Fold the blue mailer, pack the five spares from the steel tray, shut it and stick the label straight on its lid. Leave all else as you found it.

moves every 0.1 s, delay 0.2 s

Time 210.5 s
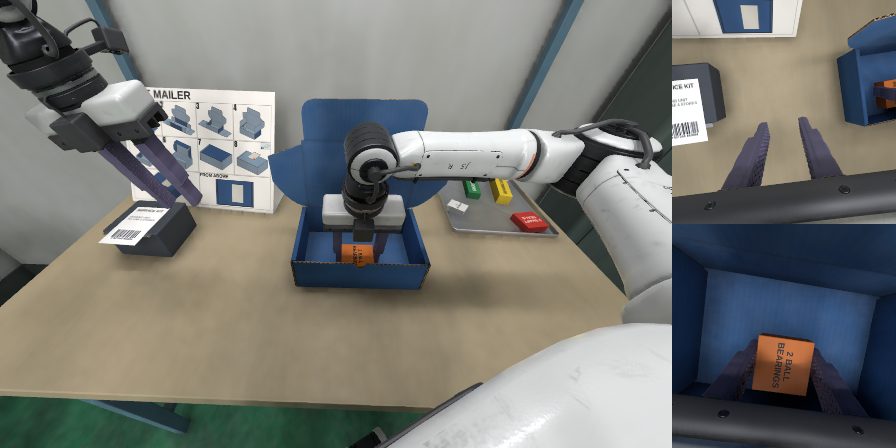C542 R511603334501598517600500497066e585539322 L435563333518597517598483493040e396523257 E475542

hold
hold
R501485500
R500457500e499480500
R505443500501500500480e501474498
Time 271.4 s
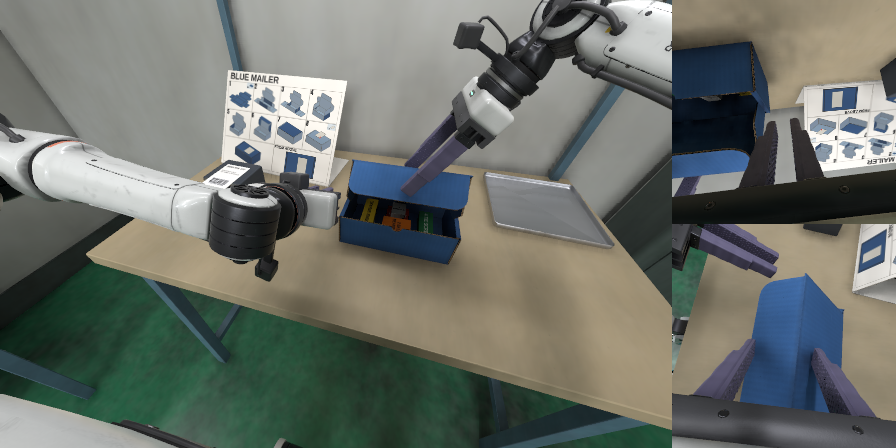C542 R534562350453587516529498596077e596521272 L494572353525545586404503527018e404530310 E515542

hold
R501505503498500501507 L494499495492500490517
R502510506497500501506 L489498489484500480500
R500512506499500500500 L487498486482500477500
R501512506501500499503 L488498486481499477500e457505465
R502511506503500499500 L488497487481499477500e462504462
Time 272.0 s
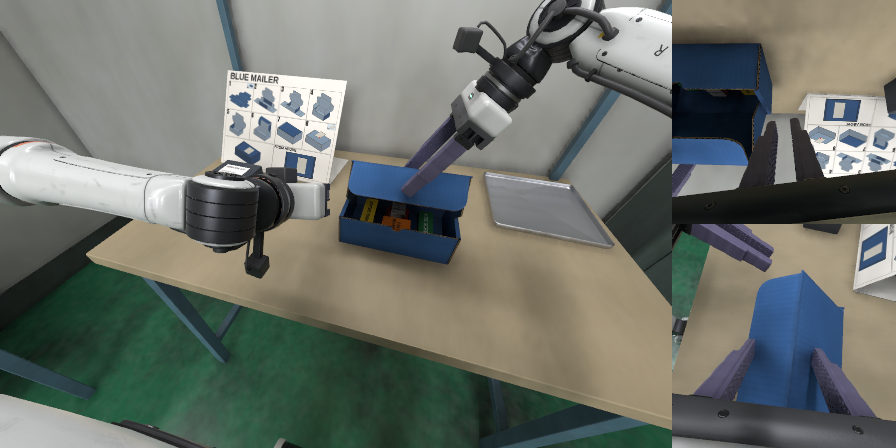C542 R535564351452587514529501596077e594523274 L490571350534552578406525524034e390533301 E515542

R502511506504500499497 L488495487481500477500e463506458
R502513504506501498500 L488495487481500477500
R501514502507501498500 L488494487482499477500
R500514500507500498500e514502491 L488494486482500476500
R500513498507500498500 L487495487482500477500
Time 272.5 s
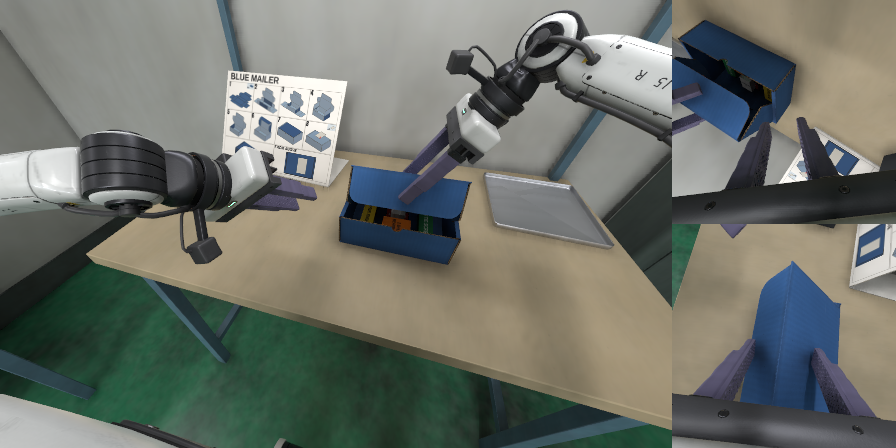C542 R535570354454586522529492595075e598526272 L483569343558557558427569505035e371536279 E515542

R499511497506500498500 L484495492483499479500
R499512497504500498500 L479496497486499481500
R499511496502500499500 L466500509493498486500
R499510495501499500500 L455504521499497492500
R499510495 L450507526502497495500e497508477
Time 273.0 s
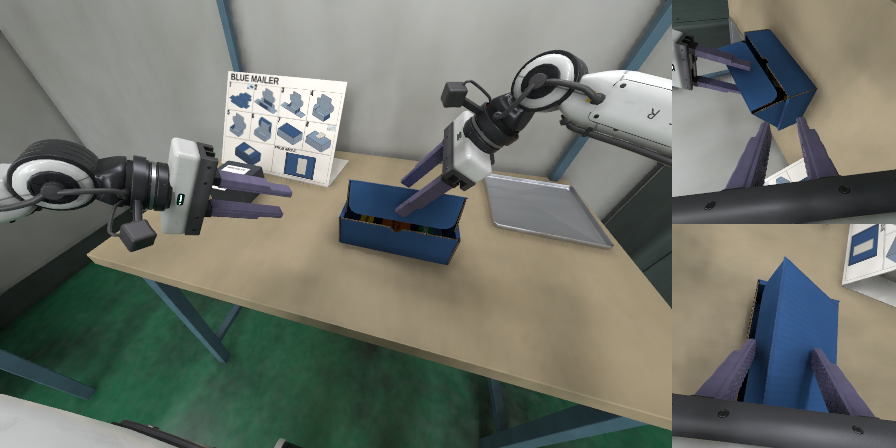C542 R535576353458585532529479593075e604527268 L473567339578545544460589480035e363540258 E515542

R499510495 L448507527503496496500e498511482
R499509495497500500500 L448507527503496496500
R499508495497500500515 L448507527503496496500
R499507496497500500500 L448507528504496496500
R499504496496500501500 L448506527504496496500
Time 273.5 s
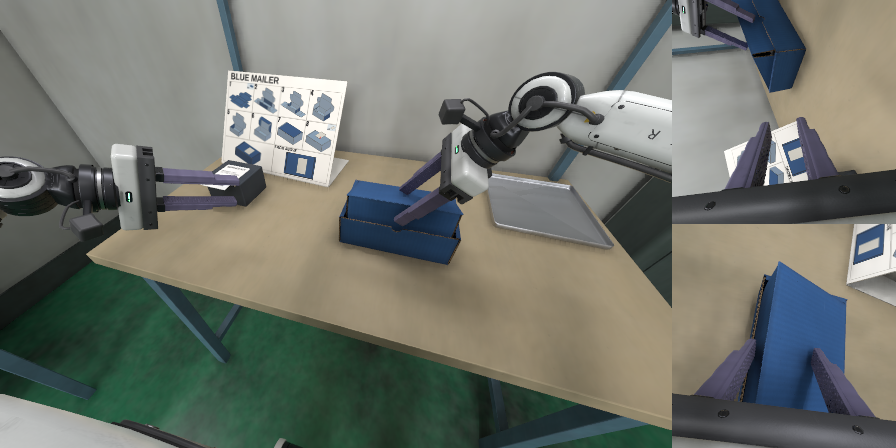C542 R535580351457584533528478593076e605528267 L447570352578536551470593481035e362543250 E515542

R498501493491500502500 L448507527503496496500
R497499490486500504500 L448507528503495496500e502501513
R496497490483500505500 L450508528503495496500e503499520
R496499488483500505500 L457511527503496495500e505493527
R497502492 L481519527505497494500e508488536
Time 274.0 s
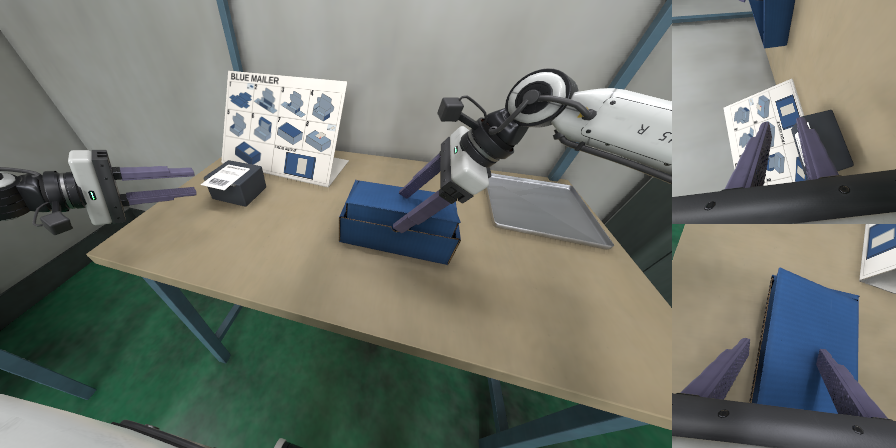C542 R534580348455586523529490595091e603529269 L418573368577526559479597485035e363545254 E515542

R498507495498500500500 L504526526506498493500e512489542
R498510496501500499500 L509520517504498495500e511496528
R498510496502500499500 L503508506e504500508
R499509496503499500500 Le500501499
R499509496502499500500
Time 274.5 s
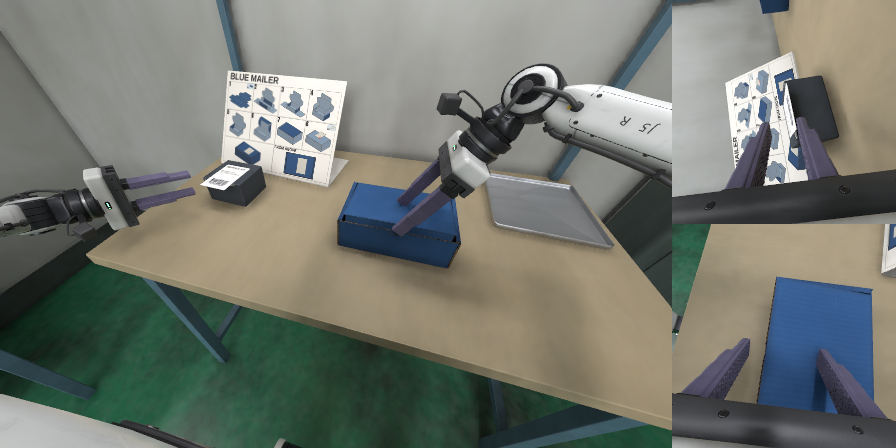C542 R533582345452587512530503595091e601530270 L410583381577512563491599492035e368540272 E515542

R499507497
R499501498
R499481499499500500500
R501460501500501499460
R511460511504502493460
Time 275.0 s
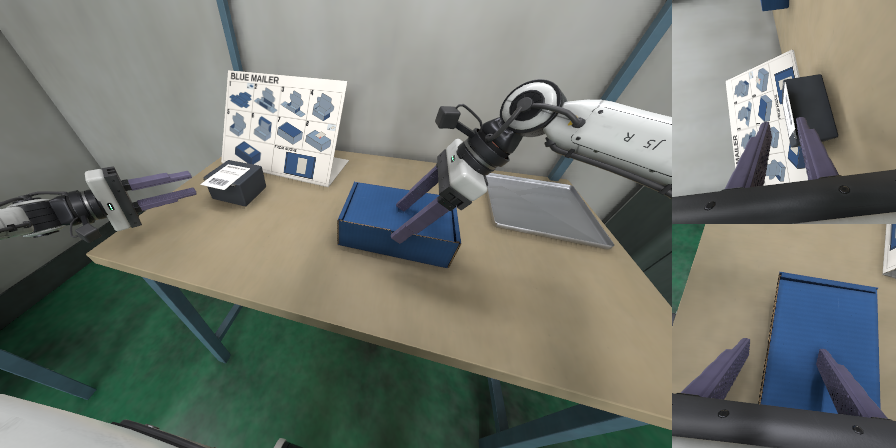C542 R532584343452587515529500596090e602530269 L410583381576512564491599492035e368541271 E515542

R523475522507504487460
R533488531510505482500e488475501
R539495536512506479500
R541496538514507477460
R540496536513507478460
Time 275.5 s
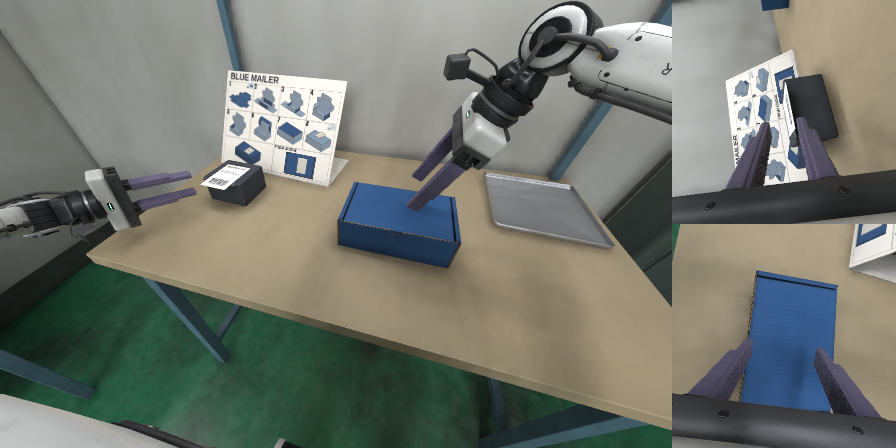C542 R544569354473592528533482593061e596517270 L410583381576512564491599492035e368541272 E515542

R526497523509504486468
R509499508504501494500
hold
R500500501
hold
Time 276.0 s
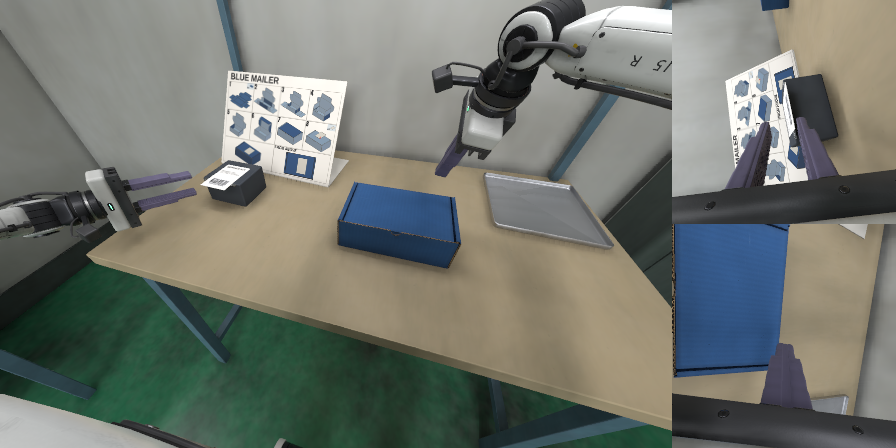C542 R557568366499591542532460586000e593514271 L410583381576512564491599492035e368541272 E515542

R500501499 L501501501500500500490
R498502496 L505503503
R497504494 L510505505500499500480
R497504495 L513506507e503502504
Re502502499 L514505507e502504505
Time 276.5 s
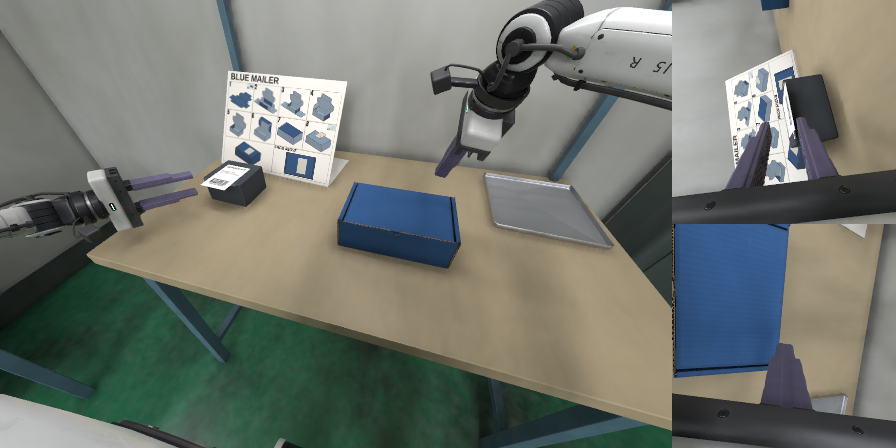C542 R557568365500590543532460586000e593514271 L411584381576512564491599492031e368541273 E515542

L513504508e504503506
L517504511500500500500e506503510
R502503501 L518504512500501501486e505502511
Le504499510
hold
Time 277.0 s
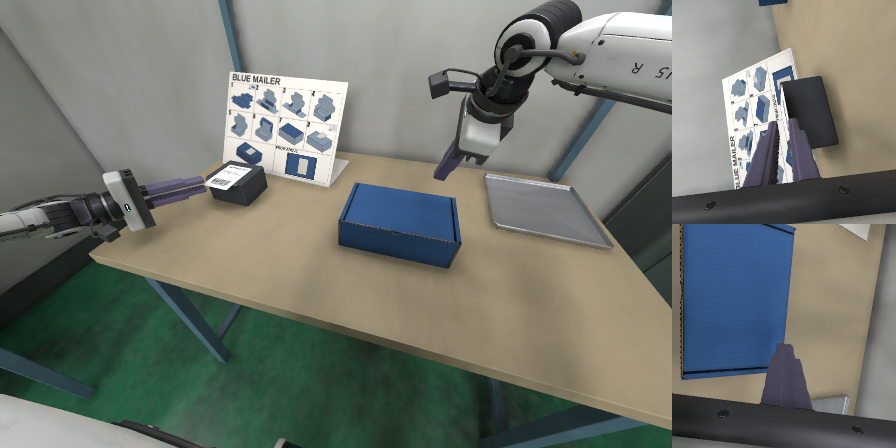C542 R556569364500590543532459586000e595514271 L416586385575512565491599492005e370542276 E515542

R499499500 L503495500500500500500
L498491500
L497489500
R500500500 L499487499
L502477499501500498500
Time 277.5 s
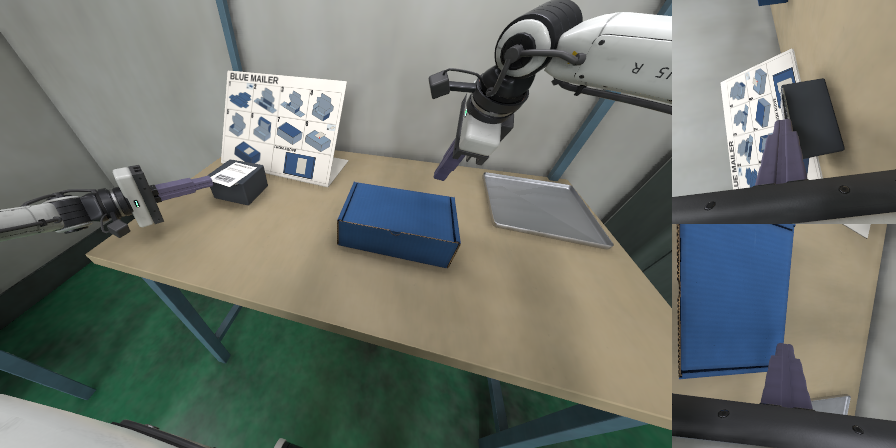C542 R556569364500590543532460586000e594514270 L419583386575512565491599492000e369541275 E515542

L505466499503500496500
L517472495
L529485491501500499500
L537493489
L540498487500499499500
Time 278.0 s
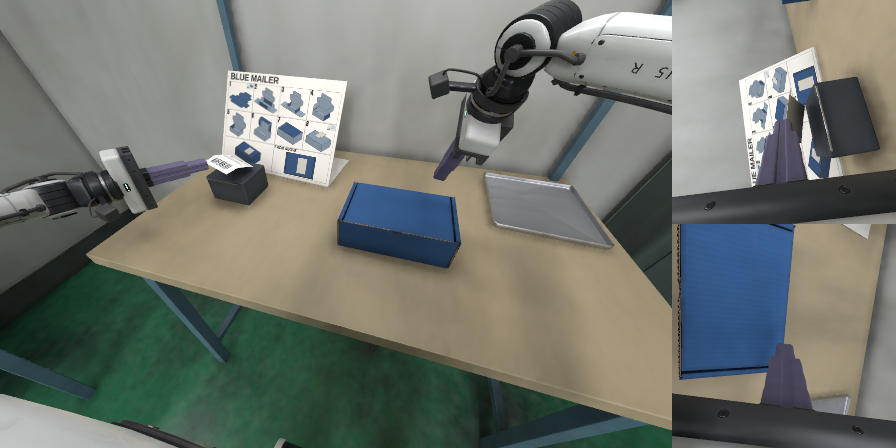C542 R556569364500590543532460586000e594514271 L424571385576508565494600495000e367541269 E515542

L542500486
L542501487
L542501487
L542500487500500500500
L541500487
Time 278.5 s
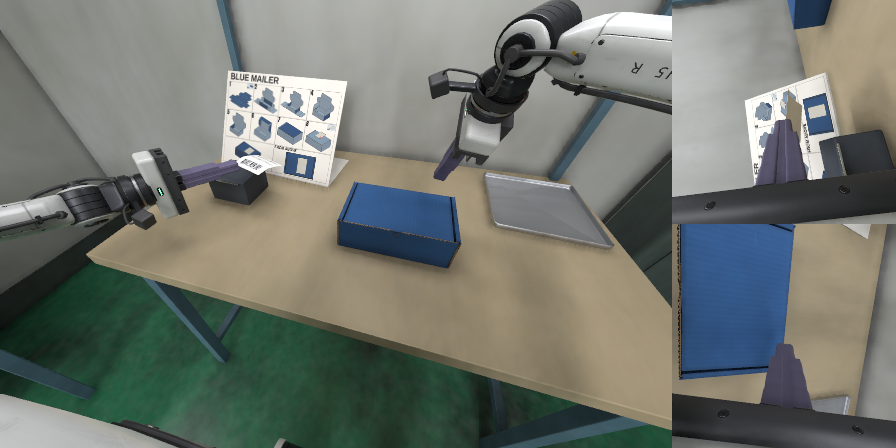C542 R556569364500590543532460586000e594514270 L447570377575507566495600495000e366541268 E515542

L539500488500500500500
L536500489
L534500490
L532500490500499500500
L533501489
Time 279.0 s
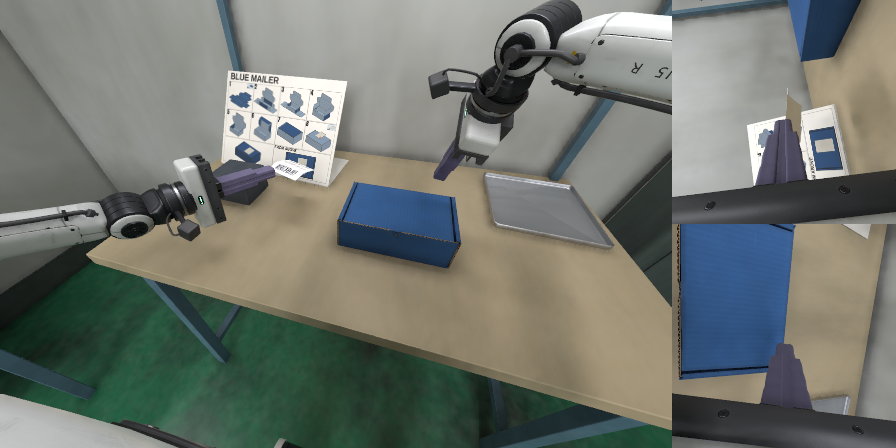C542 R556569364500590543532460586000e594514270 L468570370575507566495600494000e369541275 E515542

L534501489e511497521
L537500490500500500500e514495526
L540500489499499500500e518495529
L541501487e522495531
L541501487e526494533
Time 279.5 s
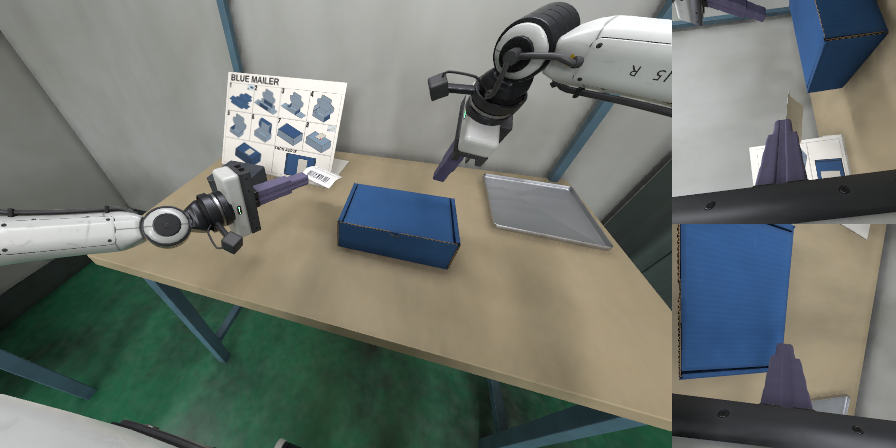C542 R556570364500590543532459586000e594514271 L486570365574507567496600494000e374541284 E515542

L541501487
L542501487
L542499487500499500500
L542500487
L542500487
